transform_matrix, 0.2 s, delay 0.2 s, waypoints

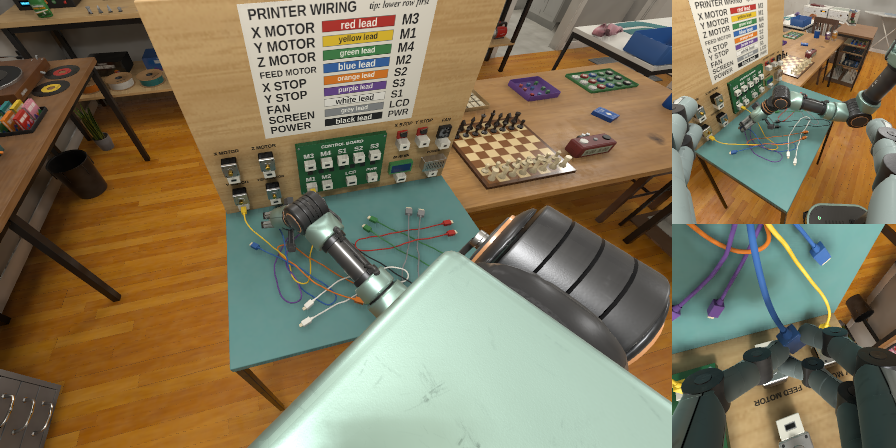R 592 -285 116, 68 -4 -74, 37 88 29, 0, tips 0 -5 142, 12 19 148, -12 1 142. L 431 129 555, 0 -96 -29, -100 0 0, 126, tips 0 75 145, 12 -74 147, -12 -74 147. Base. Camera 108 -51 747, 45 -43 -78, -68 -73 0
right matrix: -0.638 0.370 0.675 0.592 0.468 0.883 -0.041 -0.285 -0.611 0.290 -0.737 0.116; gripper: 0.000; thumb: 0.000 -0.005 0.142; index: 0.012 0.019 0.148; middle: -0.012 0.001 0.142
left matrix: 0.003 -1.000 -0.001 0.431 -0.289 0.000 -0.957 0.129 0.957 0.003 -0.289 0.555; gripper: 0.126; thumb: 0.000 0.075 0.145; index: 0.012 -0.074 0.147; middle: -0.012 -0.074 0.147
base: 0.000 0.000 0.000

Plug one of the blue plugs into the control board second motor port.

right matrix: -0.505 0.548 0.667 0.560 0.654 0.747 -0.119 -0.401 -0.563 0.376 -0.736 0.122; thumb: 0.000 0.016 0.129; index: 0.012 -0.013 0.132; middle: -0.012 -0.003 0.139
left matrix: 0.003 -1.000 -0.001 0.432 -0.290 0.000 -0.957 0.128 0.957 0.003 -0.290 0.555
base: 0.000 0.000 -0.001
